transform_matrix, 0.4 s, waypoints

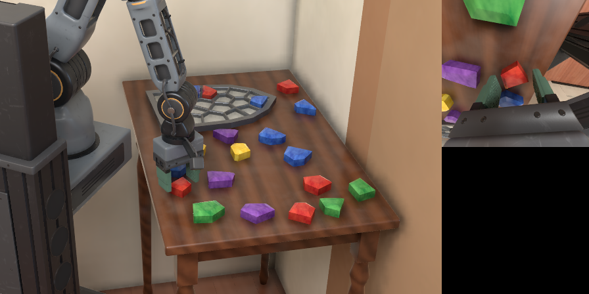R 96 -264 813, 0 -1 -100, -84 54 -1, 60. Base. Camera -1126 -833 1680, 81 31 -50, 38 -93 3
matrix: -0.537 -0.844 0.000 0.096 -0.843 0.537 -0.010 -0.264 0.008 -0.006 -1.000 0.813; gripper: 0.060
base: 0.000 0.000 0.000

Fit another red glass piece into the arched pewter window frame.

matrix: -0.537 -0.843 0.001 0.096 -0.843 0.537 -0.011 -0.264 0.009 -0.007 -1.000 0.804; gripper: 0.038
